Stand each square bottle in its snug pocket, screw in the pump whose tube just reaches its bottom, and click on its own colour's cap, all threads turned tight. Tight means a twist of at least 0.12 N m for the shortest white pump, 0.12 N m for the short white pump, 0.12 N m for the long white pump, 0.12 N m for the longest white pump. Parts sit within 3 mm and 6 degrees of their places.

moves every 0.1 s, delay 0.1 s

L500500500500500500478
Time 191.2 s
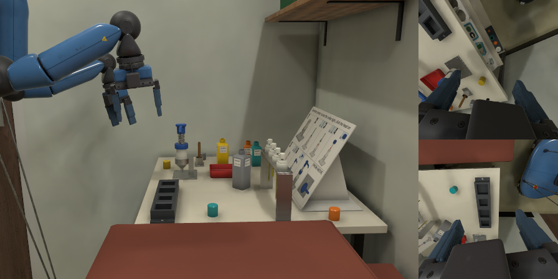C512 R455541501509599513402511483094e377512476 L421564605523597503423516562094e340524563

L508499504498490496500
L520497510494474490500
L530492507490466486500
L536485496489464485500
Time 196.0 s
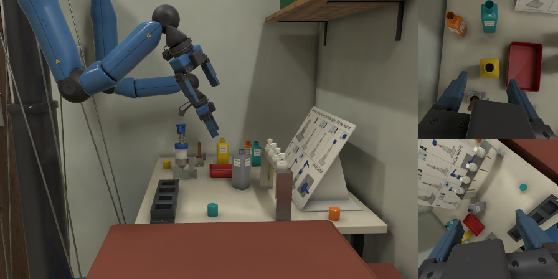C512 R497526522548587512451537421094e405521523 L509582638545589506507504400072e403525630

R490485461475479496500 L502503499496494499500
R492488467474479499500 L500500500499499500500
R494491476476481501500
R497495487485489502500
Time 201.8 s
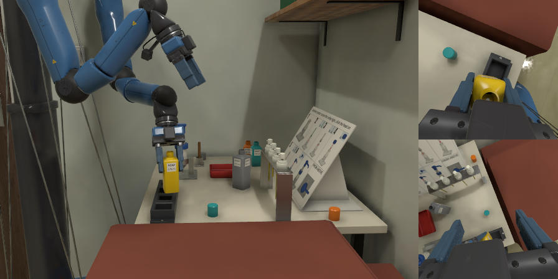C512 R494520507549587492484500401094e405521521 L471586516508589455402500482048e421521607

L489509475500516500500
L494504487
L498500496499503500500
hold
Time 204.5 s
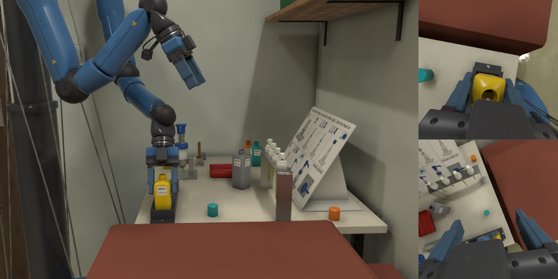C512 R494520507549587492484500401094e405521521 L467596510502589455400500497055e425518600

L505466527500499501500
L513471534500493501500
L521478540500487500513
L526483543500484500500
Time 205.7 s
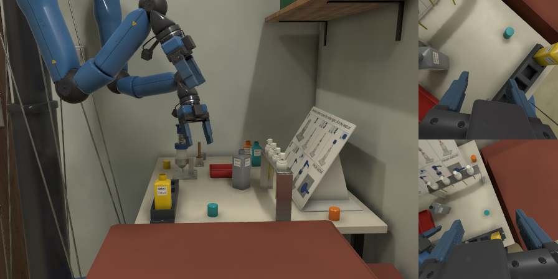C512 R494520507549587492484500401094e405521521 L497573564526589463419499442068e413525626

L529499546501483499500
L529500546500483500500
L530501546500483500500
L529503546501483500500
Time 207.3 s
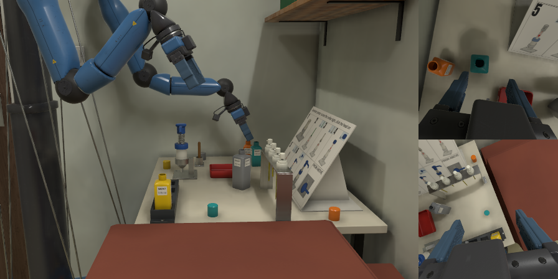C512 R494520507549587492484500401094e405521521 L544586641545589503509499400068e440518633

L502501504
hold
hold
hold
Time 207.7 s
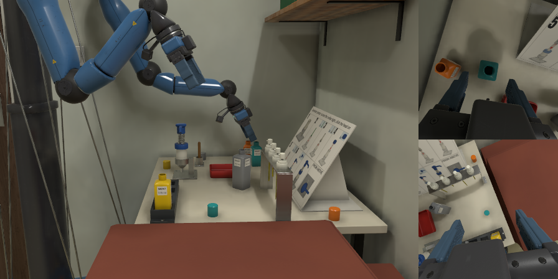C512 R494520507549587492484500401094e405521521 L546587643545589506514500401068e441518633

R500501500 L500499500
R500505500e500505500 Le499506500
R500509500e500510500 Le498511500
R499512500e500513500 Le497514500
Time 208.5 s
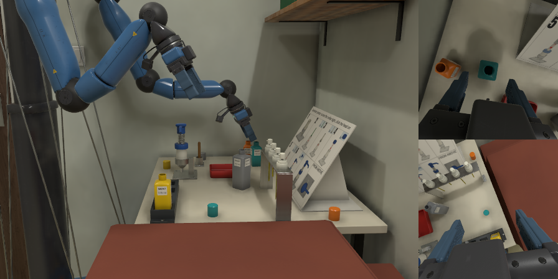C512 R494529507549587492484500401094e405531521 L545586643545589506514500401068e440528633

R500519500e500520500 Le500520500
R499518500e500519500 Le500519500
R499517500e500518500 Le501518500
R500515500e500516500 L500500500e501516500
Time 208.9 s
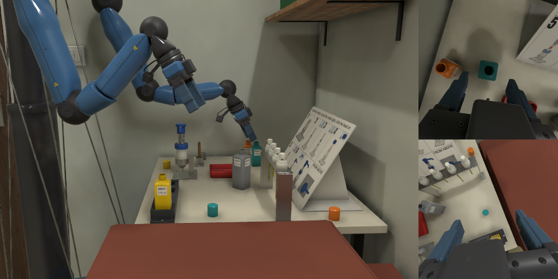C512 R493537507549587492484500401094e405540521 L546586643545589506514500401068e439537633

R500513500e500513500 Le501513500
R500510500e500510500 Le501510500
R500507500e500507500 L500500500
Re500504500
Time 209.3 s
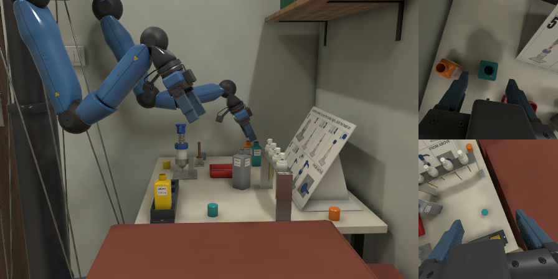C512 R494543507549587492484500401094e405544521 L546586643545589506514500401068e440541633

hold
R499500500
hold
hold
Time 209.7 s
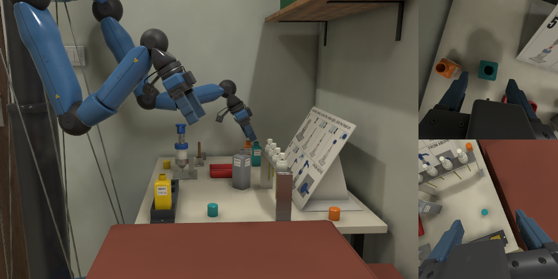C512 R493543507549587492484500401094e405545521 L545586643545589506514500401068e440542633

L506514501
L513528502
L515530502
L514527502500500500486
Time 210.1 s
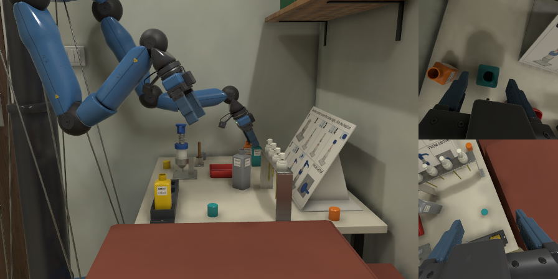C512 R493543507549587492484500401094e405545521 L550596643545589506514500401068e444540633

L512524502
L509520502
L505511501
hold
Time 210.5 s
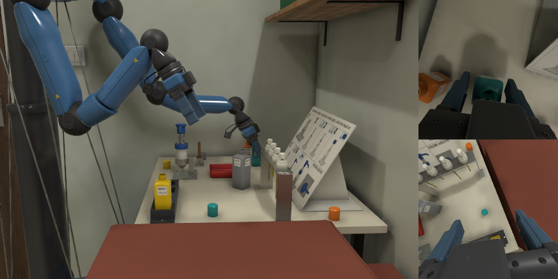C512 R493543507549587492484500401094e405545521 L554604644545589506514500401054e450537634

hold
L499499500500500500485
hold
hold
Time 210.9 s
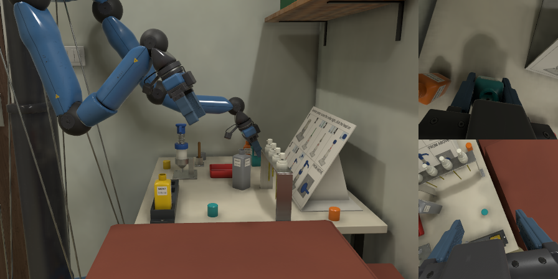C512 R493543507549587492484500401094e405545521 L554604644545589506514500401044e450537634

hold
L500498500
L500490500
L500480500
L500473500
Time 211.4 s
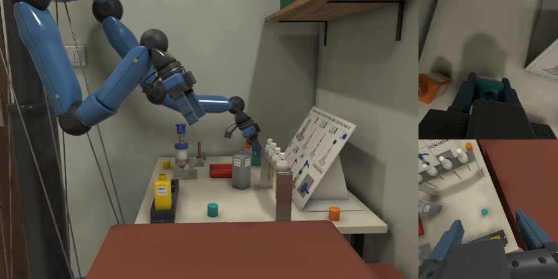C512 R493543507549587492484500401094e405545521 L554601644545589506514500401044e449537634

L499472500
L500482500
L500494500
hold
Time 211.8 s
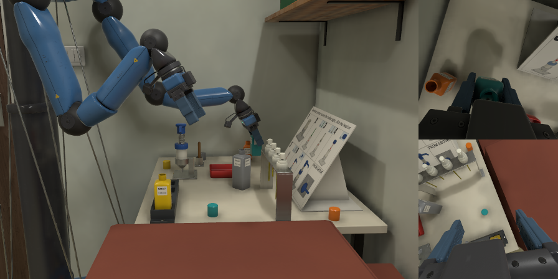C512 R493543507549587492484500401094e405545521 L554592644545589506514500401044e448538634

hold
L495495486500501499500
L489489471
L485486461500501500500
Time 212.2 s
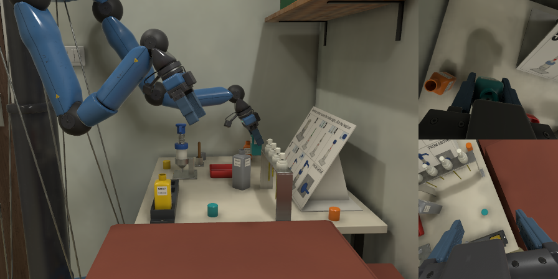C512 R494543507549587492484500401094e405545521 L553590640545589506513500401044e445539632

L483484457500502500500
L480485455
L479487456
L477489457500501501500
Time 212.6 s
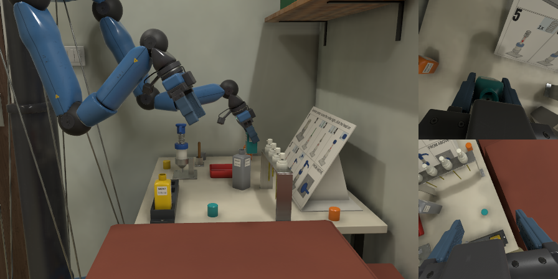C512 R493543507549587492484500401094e405545521 L544584621546589505511500401044e438542626

L475490458500502501500
L473491459
L470493459499501500500
L467495461
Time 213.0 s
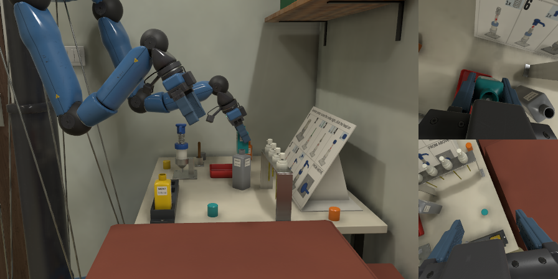C512 R493543507549587492484500401094e405545521 L533579602546589505510500400044e430545622

L465498464500502500500
L463501467
L461503469
L459506471500501500500
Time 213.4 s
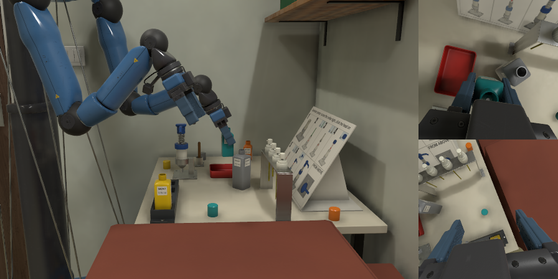C512 R493543507549587492484500401094e405545521 L517579586546589504508500400044e421547621

L458508473500502500500
L457510476
L456511479499501501500
L455513481499502501500
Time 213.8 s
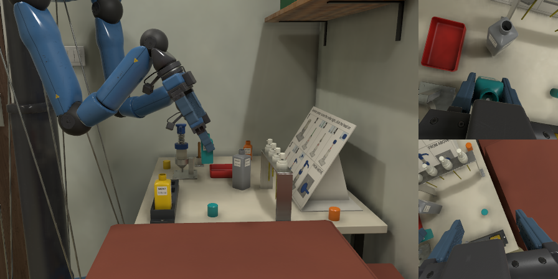C512 R493543507549587492484500401094e405545521 L497583574546589503506500400044e411548625

L455515482
L457515485500501500500
L459515487500501500500
L467512490
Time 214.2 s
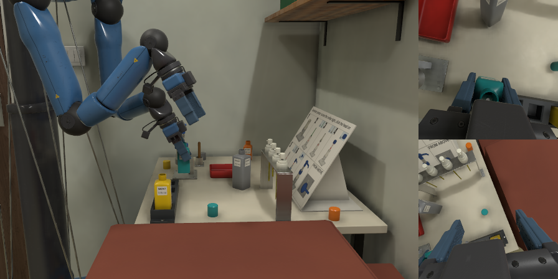C512 R493543507549587492484500401094e405545521 L478589567546589502504500400044e404549631

L476509493500502501500
L488505496
L497502499
L500500500
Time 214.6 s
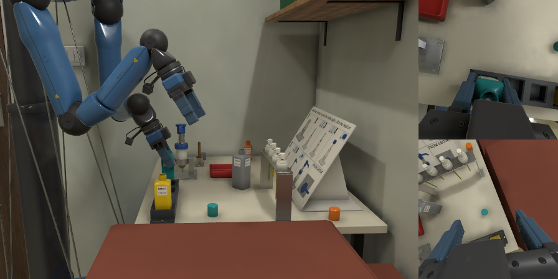C512 R493543507549587492484500401094e405545521 L469592564546589501502500400044e403549633

hold
L500500499
L500505499
L499511499500499500500
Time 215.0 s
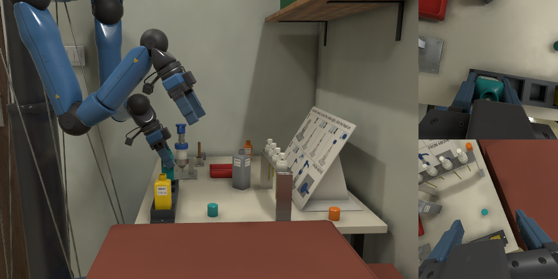C512 R493543507549587492484500401094e405545521 L469593564546589501502500400044e403549633

L499512499
L500511499
L500510500
L500510500
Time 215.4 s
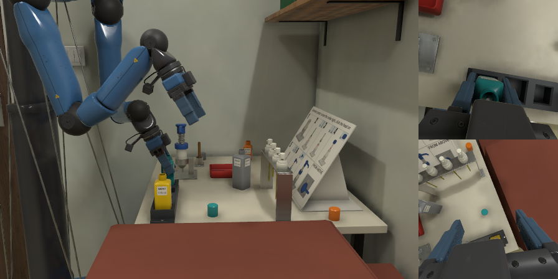C512 R493543507549587492484500401094e405545521 L469599564546589502503500400044e403549633

L500510501
L500509500
L500505500
hold
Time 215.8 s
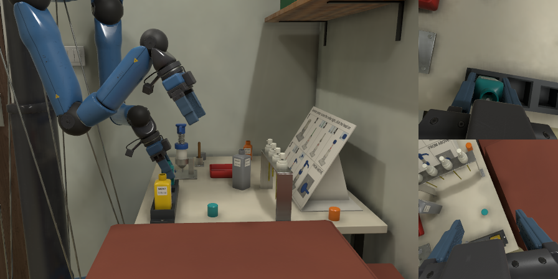C512 R493543507549587492484500401094e405545521 L469602564546589502503500400044e403549633

hold
L500500500500499500510
L500500500500499500507
hold
hold
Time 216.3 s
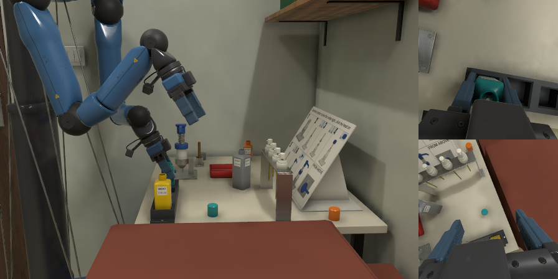C512 R493543507549587492484500401094e405545521 L469602564545589502504500400044e403549633

hold
hold
L496492500
L489478500
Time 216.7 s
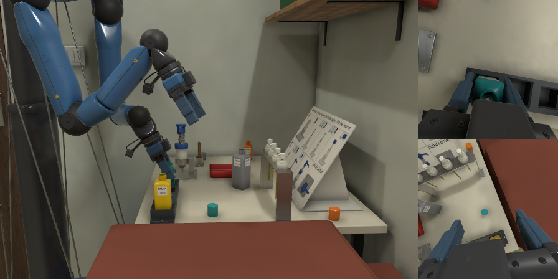C512 R493543507549587492484500401094e405545521 L469602564545589502504500400051e403549633

L487466500
L491460499
L508464500500497500500
L532475502500491501500
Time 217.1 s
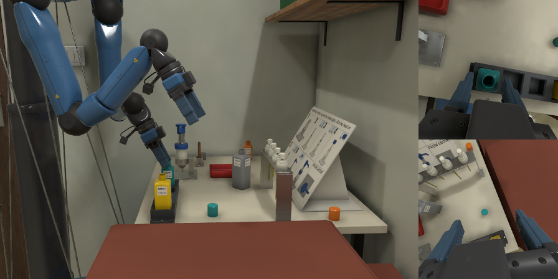C512 R493543507549587492484500401094e405545521 L465587564546589502504500400051e404549632

L546485509500487501513
L549492519500486501500
L546495528500485501500
L542497534500485501500
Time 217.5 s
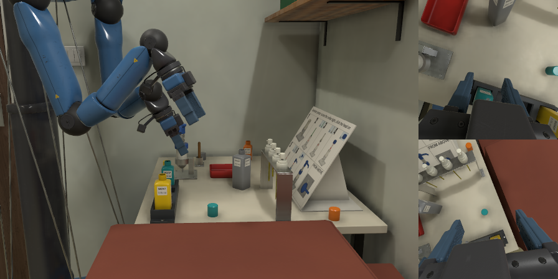C512 R494544507549587492484500401094e405545521 L484581570543590510524500403051e411548623

L539498538500486501500
L537499539500486501500
L536500540500485501500
L536500541500485500500
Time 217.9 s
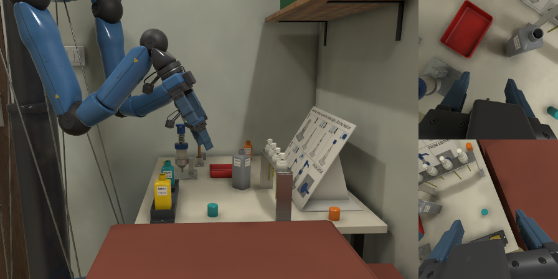C512 R493543507549587492484500401094e405545521 L502580586537591518545500410064e419547621

L535500541500486500500
L535500542500486501500
L535500542499486501500
L534500541499486500500
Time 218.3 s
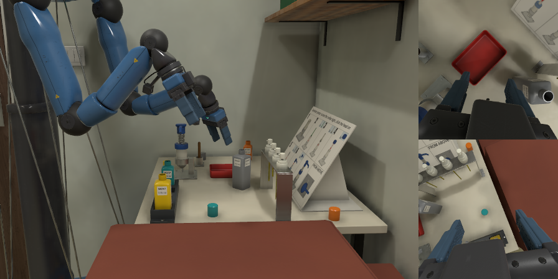C512 R493543507549587492484500401094e405545521 L518580605531592525563500422064e430545620

L534500542500485500500
L533500542500485501500
L531502544499486501500
L528504546499486500500
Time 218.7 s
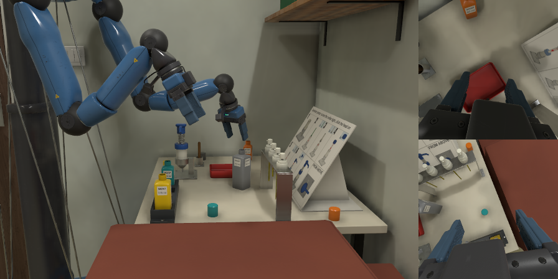C512 R493543507549587492484500401094e405545521 L531580621524592530577500436064e440541622

L524505547499486500500
L520507549499486500500
L515510550499486500500
L509512549499486500500
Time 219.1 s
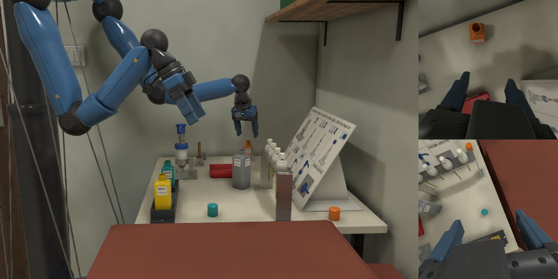C512 R493543507549587492484500401094e405545521 L543584645515593533590500457064e455534630

L503511543499486500500
L499510533499486500500
L498506520500489500500
L499502508500495500500
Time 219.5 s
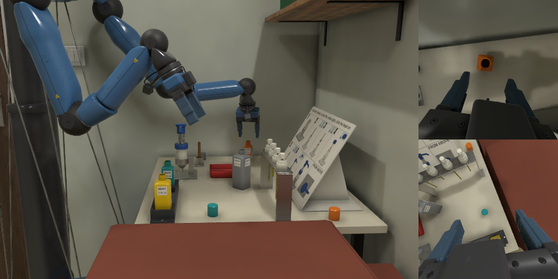C512 R493543507549587492484500401094e405545521 L544589662508594534597500477064e460530635

hold
hold
hold
L500515506
